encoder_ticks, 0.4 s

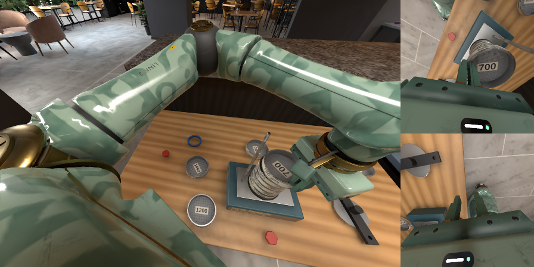R joints 112 73 -111 124 -122 95 71, 409 -333 170, 0 -1 -100, -76 -65 0, 30. L joints 113 5 -95 100 133 -101 84, 401 -48 254, -1 -1 -100, 66 75 -1, 4. Torso joints 263. Base. Camera 159 51 575, 51 43 -74, 64 -77 0
3324,2875,780,3454,658,3132,2860,30,3337,2108,968,3190,3565,901,3000,4,263,0,0,2048

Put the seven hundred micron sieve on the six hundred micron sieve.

3324,2874,780,3454,659,3132,2860,30,3326,2121,973,3163,3558,882,2937,0,263,0,0,2048
